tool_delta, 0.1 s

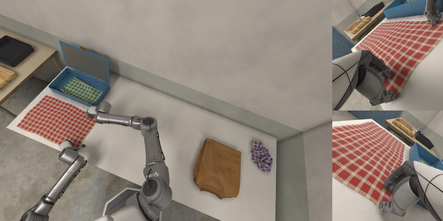R -395 1165 522, -4 100 -4, -93 -2 36, 34, tips 14 25 134, 25 76 135, 6 76 135, -11 77 131. L -487 1165 286, 2 100 5, 75 2 -66, 34, tips 15 -26 134, 25 -76 135, 6 -76 135, -11 -77 132. Base. Camera 1982, 12 87 47, 99 -14 0

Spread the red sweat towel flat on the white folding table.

R500500502500500500501t500500500i500500500m500500500 L500500501500500500501t500501500i500501500m500500500r500501500 B500500500
